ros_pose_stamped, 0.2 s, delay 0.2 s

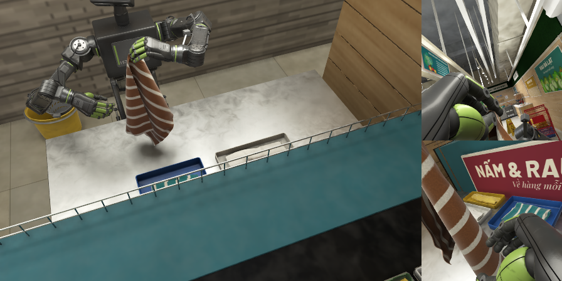R 457 -163 1150, -29 76 -57, 94 35 -1, 39, tips 14 20 124, 21 74 125, 4 74 125, -13 75 122, -28 76 110. L 491 -19 1376, -39 -81 -44, -6 50 -87, 0, tips 15 -51 120, 24 -55 126, 3 -51 124, -12 -48 122, -28 -50 110. Base. Camera 1592 -105 2164, -61 20 -77, 34 94 -2
right_pose: {position: {x: 0.4568, y: -0.1630, z: 1.1496}, orientation: {x: -0.505, y: -0.729, z: -0.260, w: 0.381}}
right_gripper: {position: 0.0393}
right_thumb: {thumb_x: 0.0145, thumb_y: 0.0197, thumb_z: 0.1242}
right_index: {index_x: 0.0213, index_y: 0.0741, index_z: 0.1252}
right_middle: {middle_x: 0.0042, middle_y: 0.0739, middle_z: 0.1252}
right_ring: {ring_x: -0.0127, ring_y: 0.0745, ring_z: 0.1216}
right_little: {little_x: -0.0277, little_y: 0.0761, little_z: 0.1096}
left_pose: {position: {x: 0.4911, y: -0.0187, z: 1.3763}, orientation: {x: -0.073, y: -0.844, z: 0.496, w: 0.188}}
left_gripper: {position: 0.0000}
left_thumb: {thumb_x: 0.0150, thumb_y: -0.0508, thumb_z: 0.1202}
left_index: {index_x: 0.0239, index_y: -0.0549, index_z: 0.1256}
left_middle: {middle_x: 0.0030, middle_y: -0.0506, middle_z: 0.1240}
left_ring: {ring_x: -0.0123, ring_y: -0.0483, ring_z: 0.1218}
left_little: {little_x: -0.0280, little_y: -0.0502, little_z: 0.1096}
base: {forward: 0.0000, left: 0.0000, turn_left: 0.000}

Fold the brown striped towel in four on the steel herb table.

right_pose: {position: {x: 0.4398, y: -0.1484, z: 1.1495}, orientation: {x: -0.577, y: -0.674, z: -0.298, w: 0.353}}
right_thumb: {thumb_x: 0.0146, thumb_y: 0.0199, thumb_z: 0.1243}
right_index: {index_x: 0.0213, index_y: 0.0739, index_z: 0.1252}
right_middle: {middle_x: 0.0042, middle_y: 0.0732, middle_z: 0.1251}
right_ring: {ring_x: -0.0126, ring_y: 0.0744, ring_z: 0.1216}
right_little: {little_x: -0.0278, little_y: 0.0753, little_z: 0.1096}
left_pose: {position: {x: 0.5085, y: -0.0076, z: 1.3764}, orientation: {x: -0.042, y: -0.851, z: 0.500, w: 0.153}}
left_thumb: {thumb_x: 0.0192, thumb_y: -0.0721, thumb_z: 0.1076}
left_index: {index_x: 0.0194, index_y: -0.0363, index_z: 0.1172}
left_middle: {middle_x: 0.0044, middle_y: -0.0448, middle_z: 0.1207}
left_ring: {ring_x: -0.0123, ring_y: -0.0487, ring_z: 0.1218}
left_little: {little_x: -0.0279, little_y: -0.0501, little_z: 0.1097}
